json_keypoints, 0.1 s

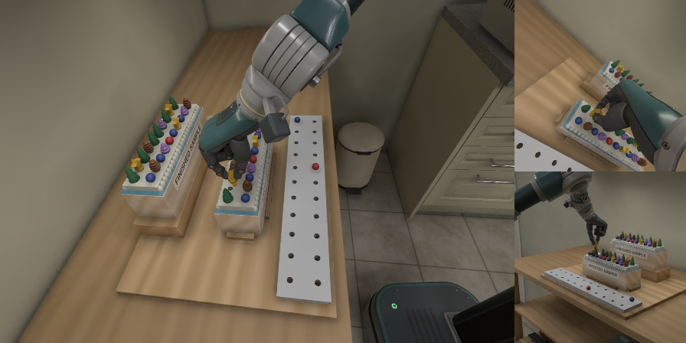R 627 -157 174, 0 0 -100, 100 -6 0, 0, tips 15 37 124, 16 57 126, 7 45 63, -10 42 56, -22 42 51. Camera 549 146 518, 7 -66 -75, -100 1 -10
{"arm": {"points": [626.3, -157.1, 293.9, 616.8, -156.3, 173.8, 636.8, -157.4, 173.9], "thumb": [15.5, 37.0, 123.9], "index": [15.9, 57.1, 125.6], "middle": [6.9, 44.7, 63.3], "ring": [-10.0, 42.1, 56.1], "little": [-21.9, 41.7, 51.1]}}

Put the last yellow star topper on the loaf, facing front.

{"arm": {"points": [638.9, -169.7, 278.3, 630.7, -168.5, 158.2, 650.3, -172.1, 158.5], "thumb": [17.0, 47.9, 120.0], "index": [17.2, 46.3, 122.0], "middle": [6.8, 44.6, 63.2], "ring": [-10.3, 41.9, 56.4], "little": [-21.3, 41.3, 51.3]}}
